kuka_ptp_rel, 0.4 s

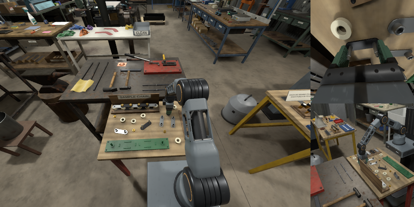R joints -4 49 88 0 43 97, 574 34 29, 0 0 -100, -100 6 0, 73. Torso joints 518. Base. Camera 18 163 724, 66 -3 -75, -5 -100 0

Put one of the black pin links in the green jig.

PTP_REL {A1 -0.01, A2 -1.59, A3 0.47, A4 0.00, A5 1.08, A6 0.01}
GRIP(61.0)
